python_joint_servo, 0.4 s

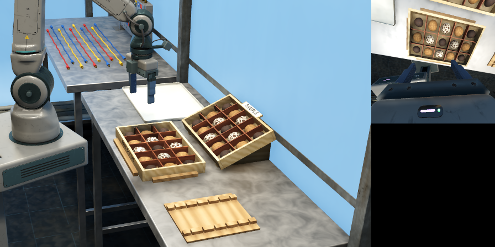R joints 37 -2 0 129 0 53 -33, 322 -198 1053, 1 -1 -100, -7 -100 0, 92. Torso joints 523. Base. Camera -678 -1529 1706, 61 68 -41, 76 -65 4
arm.servo_j([0.641, -0.042, -0.008, 2.251, 0.003, 0.921, -0.577])
arm.gripper.move(0.092)
torso.move(0.523)
base.move(0.000, 0.000, 0.000)

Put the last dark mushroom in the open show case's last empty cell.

arm.servo_j([0.684, -0.056, -0.052, 2.099, -0.005, 1.091, -0.410])
arm.gripper.move(0.110)
